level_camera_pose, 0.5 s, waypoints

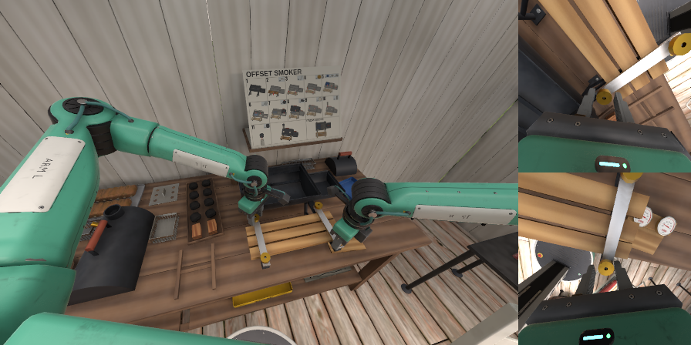R 251 513 263, -1 100 1, 81 0 58, 36. L -13 513 349, 0 100 -1, -58 -1 -82, 36. Base. Head 6 41. Camera 676, 0 66 75, 100 0 0
R563628316499600501581500558036 L497628337500600499442499418036 B500500500 E500500

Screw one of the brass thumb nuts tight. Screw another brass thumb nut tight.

R563628316499600501582500557000 L497628337499600499440499420000
